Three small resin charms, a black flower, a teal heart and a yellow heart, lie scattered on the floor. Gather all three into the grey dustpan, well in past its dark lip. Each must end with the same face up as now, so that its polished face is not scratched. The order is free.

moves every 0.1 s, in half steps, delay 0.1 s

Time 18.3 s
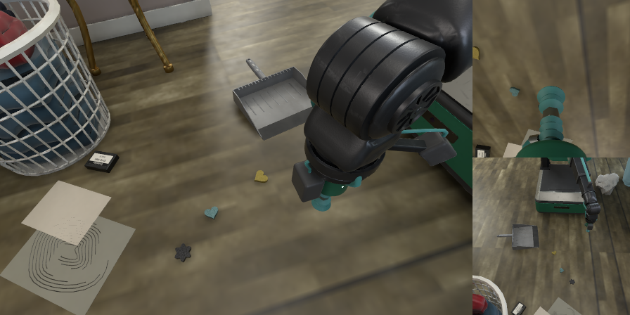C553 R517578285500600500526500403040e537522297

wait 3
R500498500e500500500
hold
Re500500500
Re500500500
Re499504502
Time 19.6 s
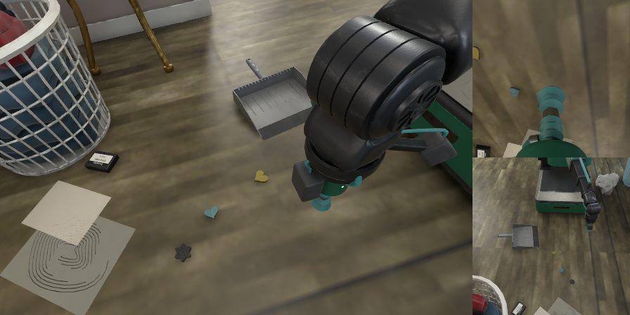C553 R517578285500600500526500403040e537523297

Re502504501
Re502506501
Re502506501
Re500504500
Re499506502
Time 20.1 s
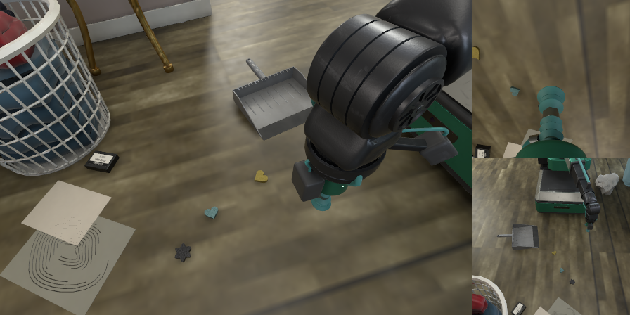C553 R517578285500600500526500403040e538524297

Re499506502
Re502506501
Re500506500
R500500500e500506500
R500502500e500508500
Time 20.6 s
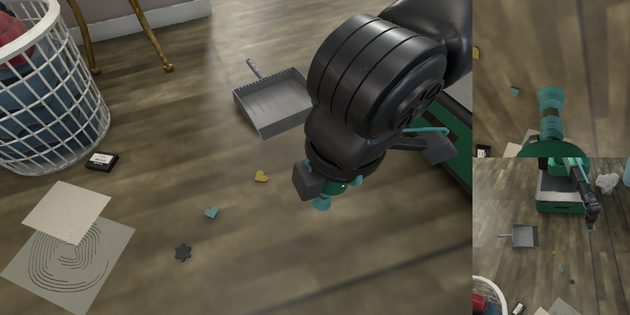C553 R517578285500600500526500403040e538526297

Re500506500
Re500506500
Re500506500
hold
R500502500e500504500
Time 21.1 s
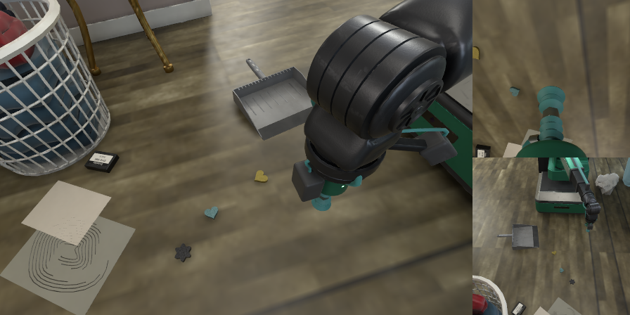C553 R517578285500600500526500403040e538528297

Re500504500
hold
hold
hold
hold
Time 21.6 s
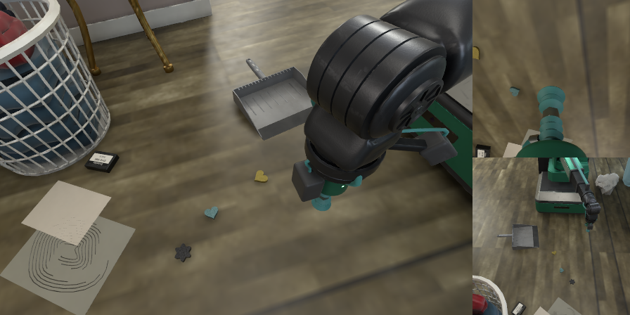C553 R517578285500600500526500403040e538528297

hold
R483512501
R463526503
R440542504
R425552505
R418558505
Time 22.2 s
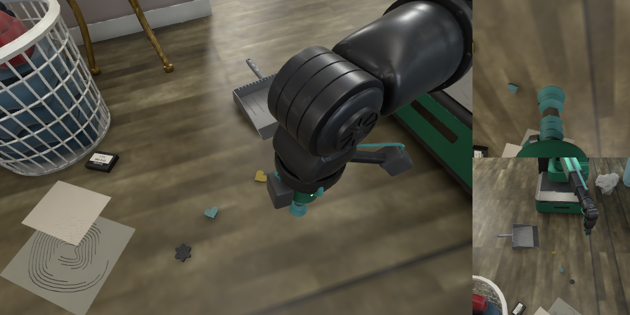C553 R508585285500600500526500403040e531533297

R416560506
R418560505
R418558505
R418558505
R418560505
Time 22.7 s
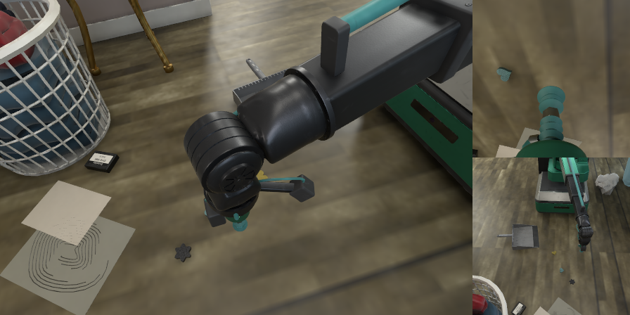C553 R486600287500600500526500403040e510546297

R418560507
R420560506
R420562506
R422564506
R427562506
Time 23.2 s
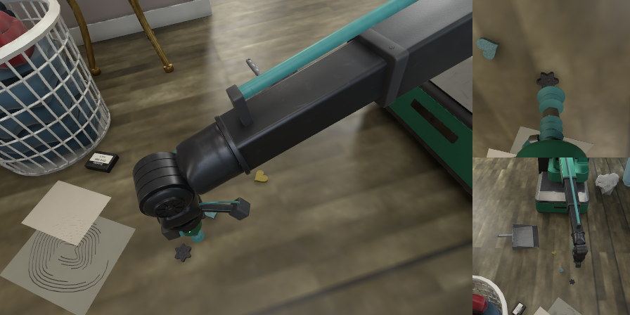C553 R464617288500600500526500403040e489561297

R436556504
R451550503
R470536503
R485520501
hold
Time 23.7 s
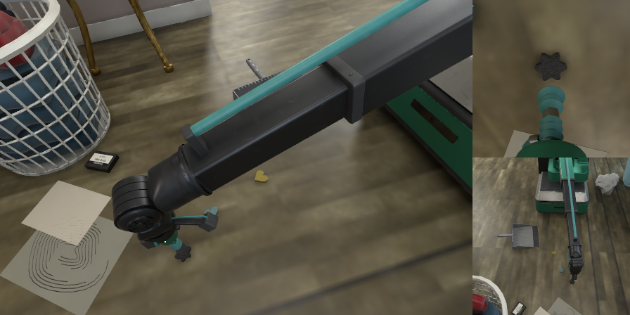C553 R451629289500600500526500403040e474574298

hold
hold
R500520500
R500538500
R500550500
R500546500
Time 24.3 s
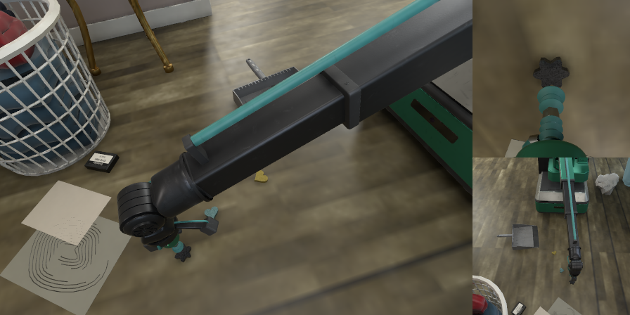C553 R451635289500600500526500403040e473578298

R500540500
R500532500500500500460
R500524500
R500516500
hold
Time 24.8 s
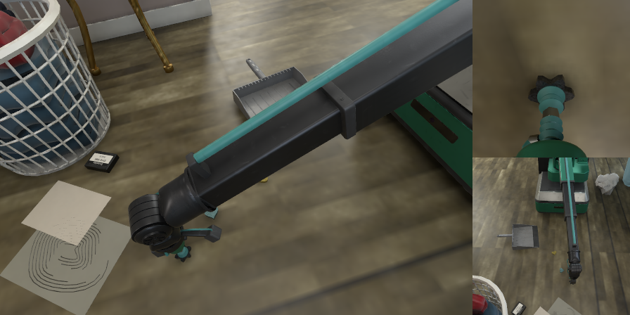C553 R451644289500600500526500403040e473587298

hold
hold
R503490505
R506478513
R514466530
